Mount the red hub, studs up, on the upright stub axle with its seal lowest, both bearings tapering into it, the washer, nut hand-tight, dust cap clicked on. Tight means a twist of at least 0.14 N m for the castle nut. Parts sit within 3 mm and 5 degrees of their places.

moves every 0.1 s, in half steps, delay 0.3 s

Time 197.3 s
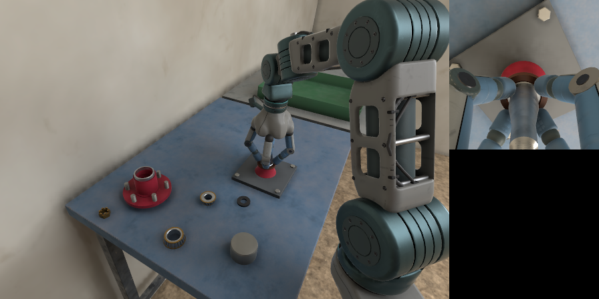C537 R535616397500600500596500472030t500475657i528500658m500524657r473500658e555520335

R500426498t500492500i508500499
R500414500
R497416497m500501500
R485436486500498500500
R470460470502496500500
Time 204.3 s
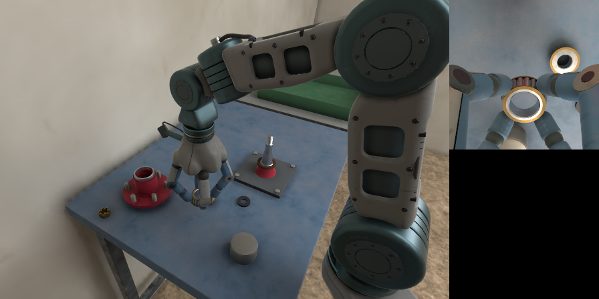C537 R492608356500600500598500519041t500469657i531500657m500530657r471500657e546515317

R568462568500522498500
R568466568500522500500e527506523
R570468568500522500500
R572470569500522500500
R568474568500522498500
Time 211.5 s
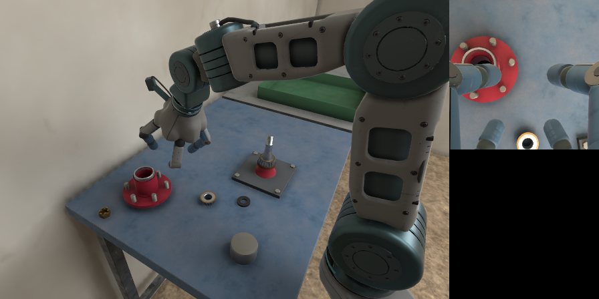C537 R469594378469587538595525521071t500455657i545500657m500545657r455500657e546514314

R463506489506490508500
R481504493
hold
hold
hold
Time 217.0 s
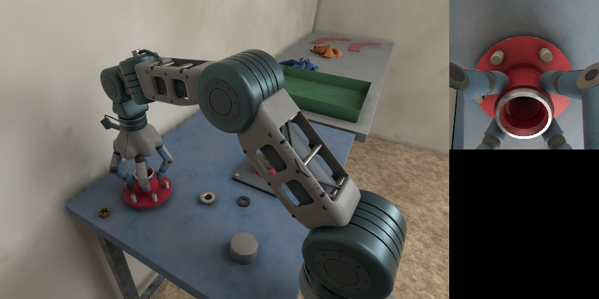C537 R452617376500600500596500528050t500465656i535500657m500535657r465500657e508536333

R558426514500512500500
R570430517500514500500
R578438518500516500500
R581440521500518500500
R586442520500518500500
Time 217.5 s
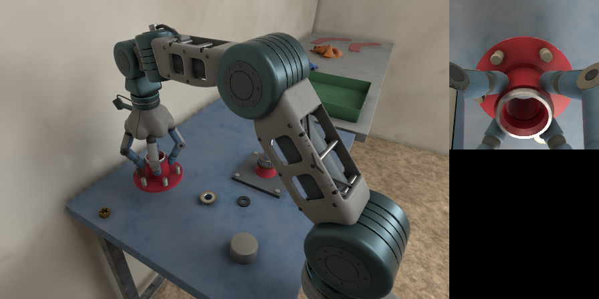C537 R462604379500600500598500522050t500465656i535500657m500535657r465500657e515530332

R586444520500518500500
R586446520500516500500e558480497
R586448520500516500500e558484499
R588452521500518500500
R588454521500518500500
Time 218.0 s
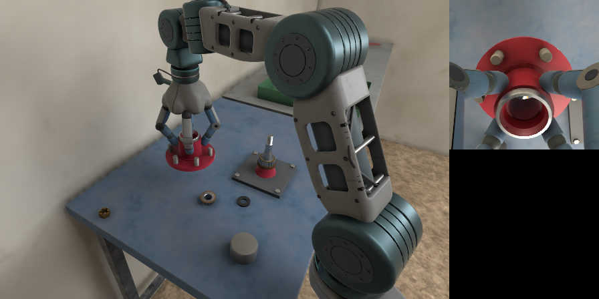C537 R484591385500600500600500506050t500465656i535500657m500535657r465500657e530522330

R588456521500516500500
R590458521500516498500
R591462522500518498500
R590468521500518500500
R588474521500516500500
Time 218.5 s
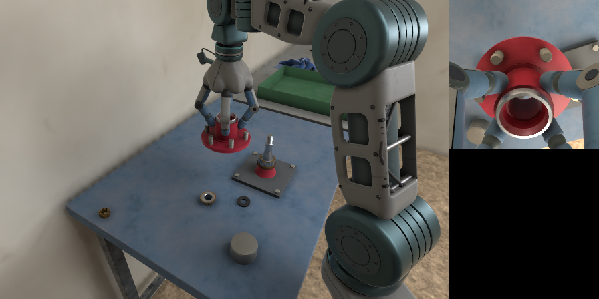C537 R507582391499600500600501491050t500465656i535500657m500535657r465500657e545518329

R578480517498514500500
R565484513500512500500
R547488509500508500500
R532490505500506500500
R514490501
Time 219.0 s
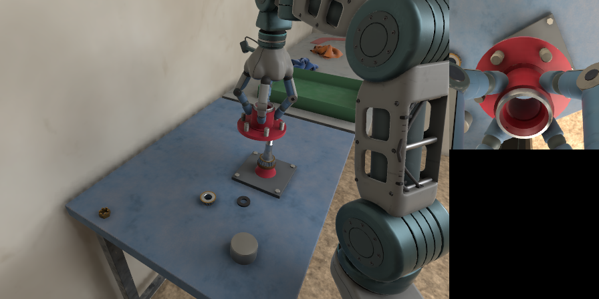C537 R530577396500600500597500476050t500465656i535500657m500535657r465500657e555517329

R504488499
R500488498
hold
hold
hold
R499488496
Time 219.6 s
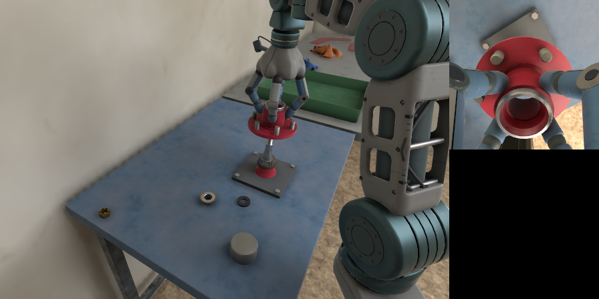C537 R535577398500600500596500472050t500465656i535500657m500535657r465500657e558517329

hold
hold
R501488496
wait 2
R501498496
R501510496
R501524496
R500532498e508500502
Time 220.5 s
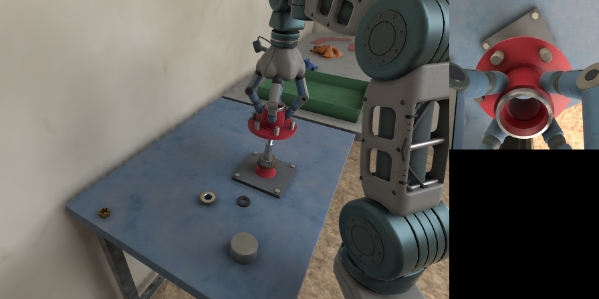C537 R535578398500600500596500472050t500465656i535500657m500535657r465500657e558517329

R500540498
R502544499
R501544496
R501538496
R500528498
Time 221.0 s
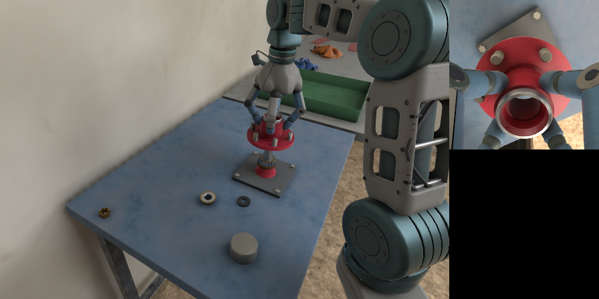C537 R535587398500600500596500473050t500465656i535500657m500535657r465500657e559517329

R500520498
R500516498
R501512496
R500508498
R500504498
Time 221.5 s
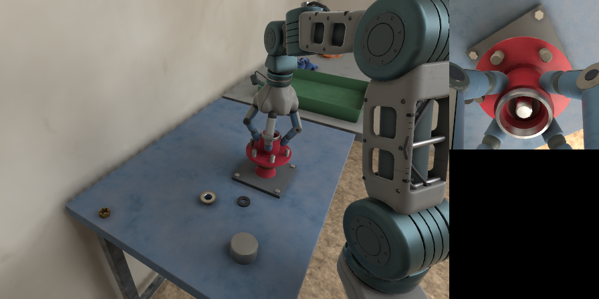C537 R535600398500600500596500472050t500465656i535500657m500535657r465500657e558518331

R500502498
R500498498
R500498498
R500496498
hold
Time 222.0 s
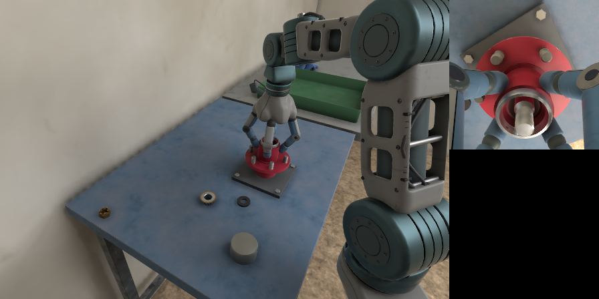C537 R535605398500600500596500472050t500465656i535500657m500535657r465500657e558518332

hold
R500500498t500514495i477500491m500477491r523500491
R500498498t500500501i501500500m500501500r500500501
Rt500498500i502500500m500502500r498500500
Rt500496500i504500500m500504500r496500500
Rt500494500i506500500m500506500r494500500
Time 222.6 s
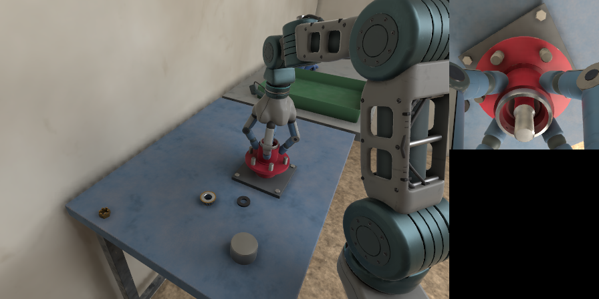C537 R535606398500600500596500472051t500465656i535500657m500535657r465500657e558518333

Rt500493501i506500500m500506500r494500500
Rt500497501i504500500r496500500
hold
hold
R502500500
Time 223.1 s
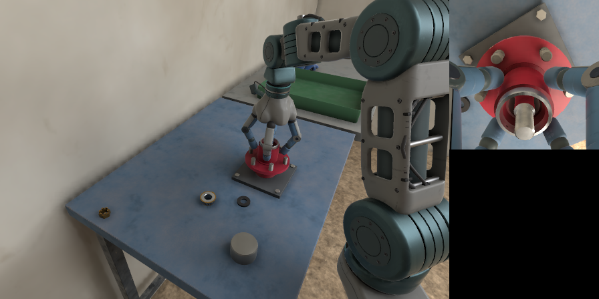C537 R535606397500600500596500472065t500458657i542500658m500541657r459500657e558518333

hold
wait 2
R500486500
R500468500
R500448500
R496436499
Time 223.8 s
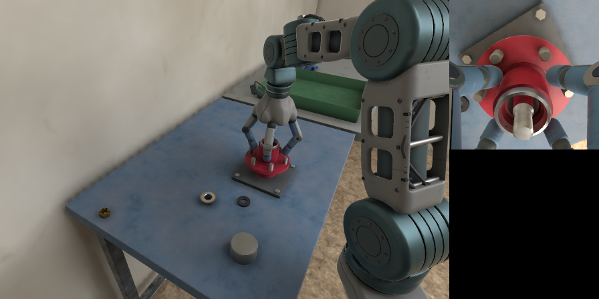C537 R535606397500600500596500472067t500457658i543500658m500543657r457500657e558518333

R487446493
R476468482502498500500
R458496469512492503500e503486460
R442518458521486505500
R434534449527482508500
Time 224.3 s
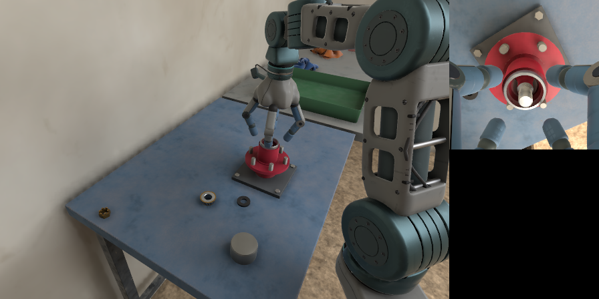C537 R534594397500600500596500473067t500457658i544500658m500544657r457500657e558517329

R429540446530480511500
R429540446530480513500
R430540446529480515500
R430540446529480515500
R430538447529480515500
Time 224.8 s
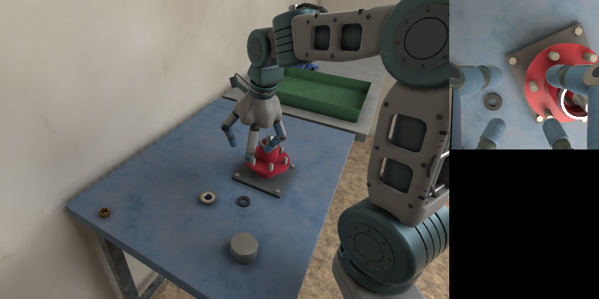C537 R519599387493598519599510486067t500457658i544500658m500544657r457500657e559513315

R432534449527482517500
R437530454523484516500e499500496
R453522464518486512500e500500508
R471514477510490509500e498500508
R484506488505496505500e499500506
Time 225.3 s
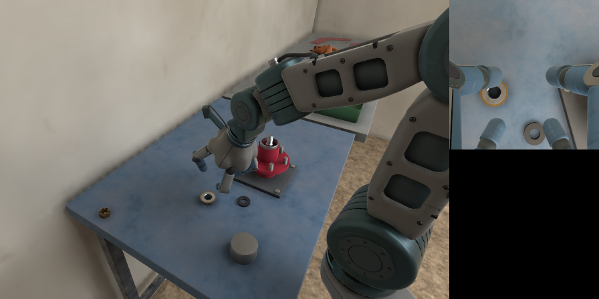C537 R500609373475588541597524508067t500457658i544500658m500544657r457500657e560512305

R493502494501498502500e500500502
R500500500
hold
R500502500499500498500t500506500i494500500m500494500r506500500
R501506504490500491500t500503499i496500499m500496499r504500499
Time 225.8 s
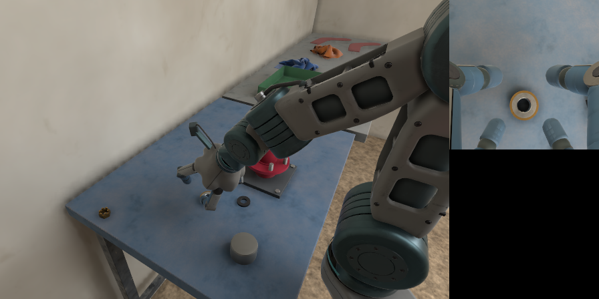C537 R492612368466581547594529517067t500457658i544500658m500544657r457500657e559512306

R501512506481500485500t500512496i481500494m500481494r519500494
R502518509474500481500t500505500i495500500m500495500r504500500
R502520509472500481500t500502501i498500501r502500501
R502522509470500479500t500500502i501500503m500501503r499500503
R500522508470500479500t500507498i489500497m500489497r511500497
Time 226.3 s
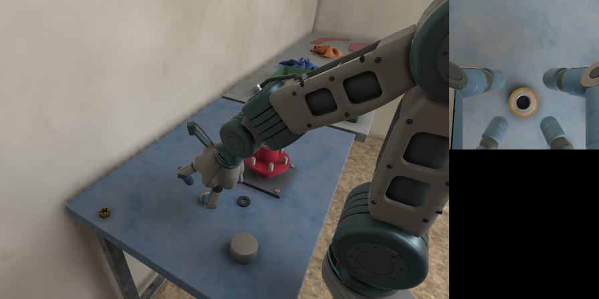C537 R492614368471586541596525515055t500463656i537500656m500537656r464500656e557512308

R498522508472500479500t500519493i472500488m500472488r528500488
R501522506472500481500t500503499i494500498m500495498r505500498
R501522504474500481500t500494503i510500504m500510504r490500504
R499522504477500482500
R498520501486500490500
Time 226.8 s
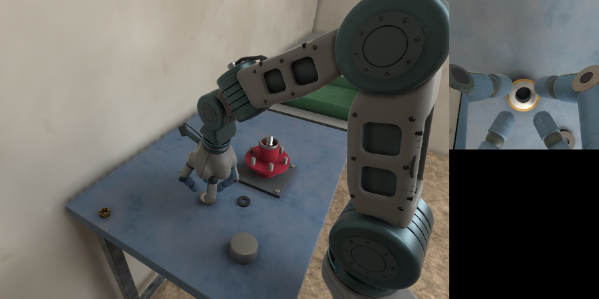C537 R493620370489598516599510511030t500474655i523500654m500523654r477500653e545515319

R500518502
R502510500t500499500
hold
hold
hold
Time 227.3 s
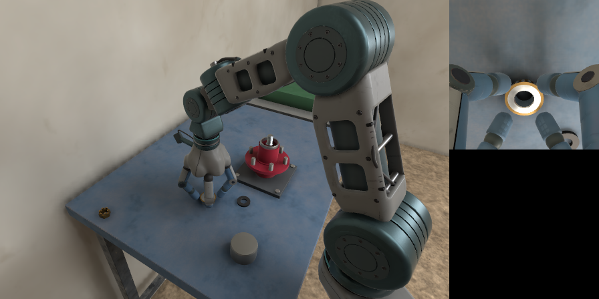C537 R493625370500600500600500510045t500468657i532500657m500532657r468500657e536520328

Rt500505500i495500500m500495500r505500500
hold
Rt500505500i495500500m500495500r505500500
Rt500499500i498500500m500495500r505500500
Rt500502499i496500499m500497499r503500499
Rt500506498i491500497m500492497r508500497
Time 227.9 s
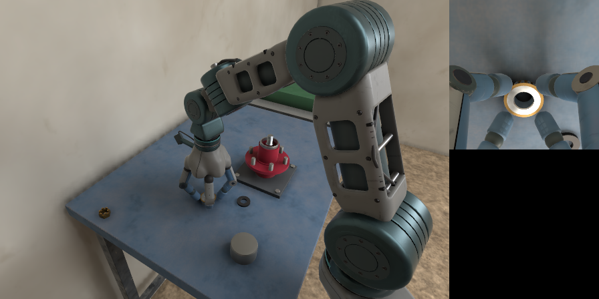C537 R493626370500600500600500510039t500471658i529500658m500529658r471500657e536520328

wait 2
Ri493500497
Rt500504499i494500498m500494498r506500498
Rt500504499i494500498m500494498r506500498
R500502500t500504499i495500498m500494498r505500498
R500494500t500504499i494500498m500494498r506500498
